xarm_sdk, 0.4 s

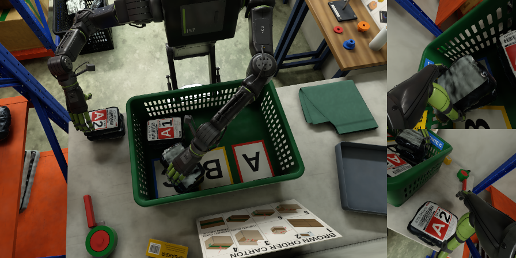R 278 -501 162, -1 12 -99, 100 1 -1, 96, tips 15 -34 109, 21 127 110, 4 127 111, -13 128 107, -30 123 86. L 572 -162 137, 7 6 -100, -38 93 3, 96, tips 15 16 120, 21 -115 118, 4 -113 121, -13 -112 119, -28 -108 100. Base. Camera 835 -171 1087, -40 7 -91, 18 98 -1
right.set_servo_cartesian([278.5, -501.5, 162.1, -179.4, -6.9, 90.7])
right.set_gripper_position(850)
right.move_thumb(15.0, -33.5, 108.5)
right.move_index(21.3, 127.1, 109.5)
right.move_middle(3.7, 127.4, 111.0)
right.move_ring(-12.9, 128.2, 106.8)
right.move_little(-29.9, 122.8, 86.2)
left.set_servo_cartesian([571.7, -162.1, 137.0, 178.3, 5.0, -157.9])
left.set_gripper_position(850)
left.move_thumb(15.3, 15.8, 120.5)
left.move_index(20.8, -115.0, 117.8)
left.move_middle(4.0, -112.9, 121.3)
left.move_ring(-12.7, -111.5, 119.0)
left.move_little(-28.3, -107.9, 100.0)
base.move(0.0, 0.0, 0.0)

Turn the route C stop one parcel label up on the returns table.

right.set_servo_cartesian([288.9, -484.9, 168.9, -178.9, -12.8, 91.1])
right.move_thumb(15.0, -36.5, 105.5)
right.move_index(21.3, 130.1, 106.5)
right.move_middle(3.7, 130.4, 108.0)
right.move_ring(-12.9, 131.2, 104.8)
right.move_little(-30.9, 124.8, 83.2)
left.set_servo_cartesian([571.9, -163.0, 150.6, 178.5, 5.0, -157.8])
left.move_thumb(12.3, -11.7, 124.7)
left.move_index(21.7, -101.3, 122.7)
left.move_middle(4.9, -100.2, 124.2)
left.move_ring(-11.8, -104.9, 121.0)
left.move_little(-28.3, -107.9, 100.1)
base.move(0.1, 0.0, 0.0)
